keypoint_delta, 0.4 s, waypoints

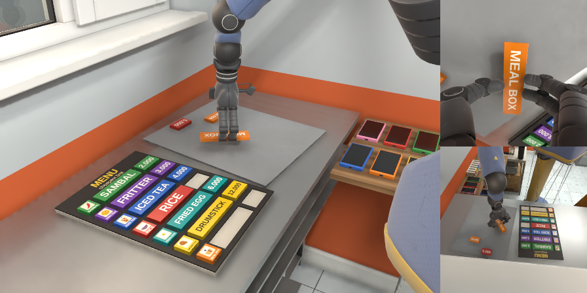R 14 606 1155, -2 100 1, 13 1 -99, 32, tips 0 -28 159, 15 26 160, -15 26 160. Base. Camera 661, 0 49 87, 100 0 0

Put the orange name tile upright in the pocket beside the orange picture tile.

R504501389523500479473498518t500505498i500496498m500496499 B500500500
